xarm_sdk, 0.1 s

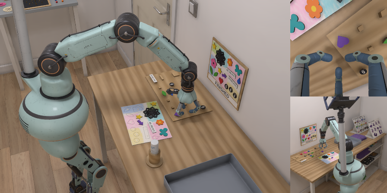R 445 -409 853, 1 0 -100, 99 11 1, 35, tips 0 -25 133, 22 13 133, -22 13 133. Base. Camera -453 -1208 1968, 47 60 -65, 78 -63 -1
arm.set_servo_cartesian([444.8, -408.7, 853.2, 179.4, 0.0, 96.5])
arm.set_gripper_position(207)
arm.move_thumb(0.0, -25.3, 133.0)
arm.move_index(22.0, 12.6, 133.0)
arm.move_middle(-21.9, 12.9, 133.0)
base.move(0.0, 0.0, 0.0)

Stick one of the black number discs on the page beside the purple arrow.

arm.set_servo_cartesian([447.0, -408.8, 851.9, 179.5, -0.1, 96.5])
arm.move_thumb(0.0, -24.5, 132.4)
arm.move_index(22.0, 12.5, 133.0)
arm.move_middle(-21.8, 12.9, 133.0)
base.move(17.9, -1.9, -0.4)
